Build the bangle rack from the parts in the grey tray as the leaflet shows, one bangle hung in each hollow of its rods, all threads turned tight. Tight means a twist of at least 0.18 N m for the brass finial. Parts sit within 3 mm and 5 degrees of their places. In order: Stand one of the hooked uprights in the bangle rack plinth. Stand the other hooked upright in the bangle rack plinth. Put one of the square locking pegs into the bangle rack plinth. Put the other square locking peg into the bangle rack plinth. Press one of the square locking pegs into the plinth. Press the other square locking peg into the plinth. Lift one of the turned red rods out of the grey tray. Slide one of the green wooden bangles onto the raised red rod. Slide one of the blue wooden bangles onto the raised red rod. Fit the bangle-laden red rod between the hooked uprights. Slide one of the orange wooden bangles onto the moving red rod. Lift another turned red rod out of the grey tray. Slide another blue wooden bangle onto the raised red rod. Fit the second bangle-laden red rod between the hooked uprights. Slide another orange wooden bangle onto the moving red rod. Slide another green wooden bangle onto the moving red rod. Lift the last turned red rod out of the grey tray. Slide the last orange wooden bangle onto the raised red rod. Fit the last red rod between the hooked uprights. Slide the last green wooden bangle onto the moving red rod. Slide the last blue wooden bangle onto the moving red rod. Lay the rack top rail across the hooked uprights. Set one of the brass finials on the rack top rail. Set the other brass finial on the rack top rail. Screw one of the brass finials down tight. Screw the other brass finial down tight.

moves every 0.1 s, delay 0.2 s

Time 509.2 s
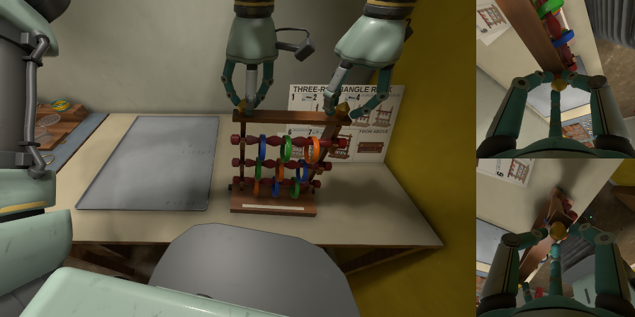C549 R553549330499600500498500400031t500479647i528516647m485509647e601496279 L506549334500600500499500400024t500519646i511494646m476486646e438496316 E510548

Rt500511497i491495499 Lt500500501m502501502
Rt500513495m505497497 Lm504502502
Rt500514494i491492498m508495496 Lt500499500m502501502
Rt500514492i490489495m511492493 Lt500497498m500500501
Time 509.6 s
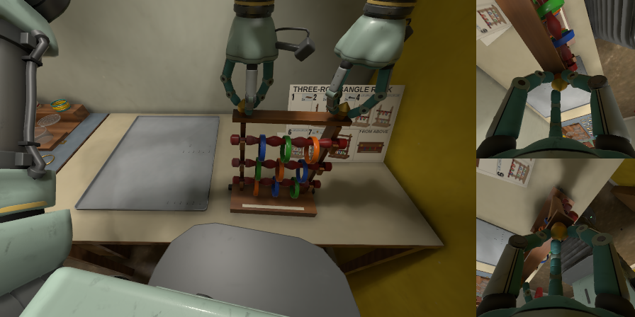C549 R553548330499600500498500400019t500485648i524515648m493505646e601496279 L506549334500600500499500400024t500520647i511494646m475486645e438496316 E510548

Rt500514491i490488495m511491492 Lt500495497m498498500
Lt500494496m497498499
Lt500493496m498499499
Lm500500499
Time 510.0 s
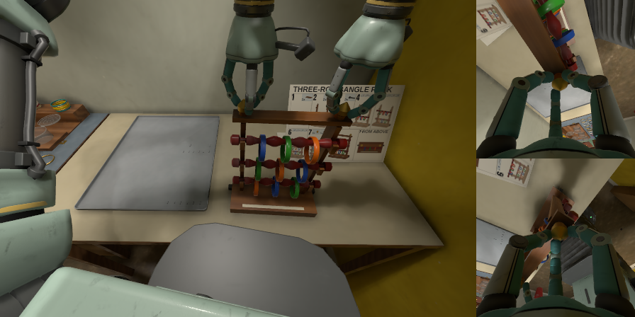C549 R553549330500600500498500400018t500486647i525515648m494503645e601496279 L506549334500600500499500400024t500520647i511494646m476486647e438496316 E510548

Lt500494498m501501500
Lt500496499
Lt500496500i495503499m505503500
Lt500493501m507504500
Lt500492501i494503499m507504500
Li492504498m507505500
